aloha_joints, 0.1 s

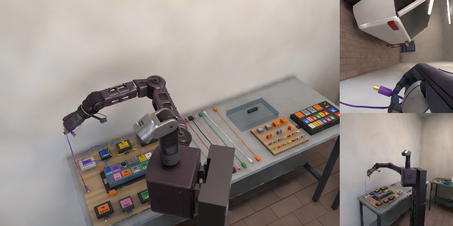R joints 107 62 -97 109 81 -43 -24, 562 -185 380, 59 -17 -79, 38 92 9, 0, tips 14 30 91, 16 44 92, 6 38 52, -8 36 47, -19 35 42. Torso joints 770. Base. Camera -165 638 1311, 23 -72 -65, -96 -26 -6
[1.875, 1.078, -1.688, 1.908, 1.410, -0.758, -0.417, 0.00, 0.014, 0.030, 0.091, 0.016, 0.044, 0.092, 0.006, 0.038, 0.052, -0.008, 0.036, 0.047, -0.019, 0.035, 0.042, 0.770, 0.000, 0.000, 0.000]

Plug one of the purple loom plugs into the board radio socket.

[1.798, 1.130, -1.694, 1.831, 1.405, -0.629, -0.591, 0.00, 0.015, 0.037, 0.088, 0.017, 0.038, 0.089, 0.006, 0.038, 0.052, -0.008, 0.036, 0.047, -0.018, 0.035, 0.042, 0.770, 0.000, 0.000, 0.000]
